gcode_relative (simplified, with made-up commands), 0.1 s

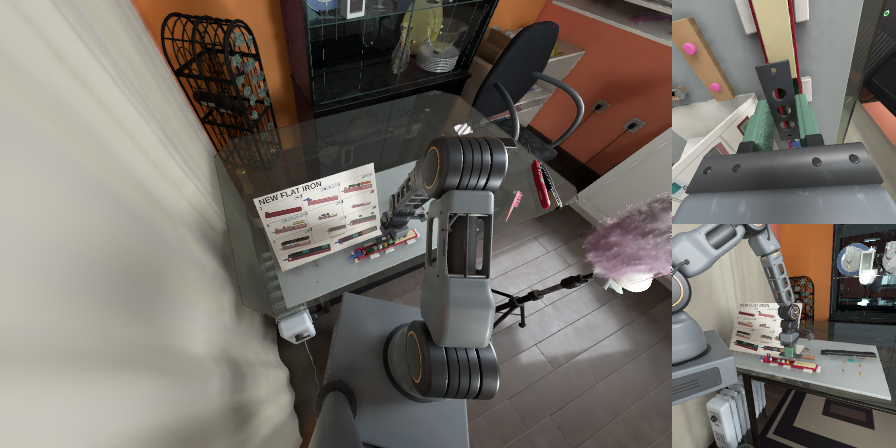R 459 69 75, 0 -1 -100, -83 -56 0, 28. Base. Head 12 58. Camera 7 181 828, 52 11 -85, 21 -98 0

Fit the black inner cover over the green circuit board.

G91 G1 X-8.4 Y9.5 Z-4.1 A0.0 B0.0 C0.0 S22.5
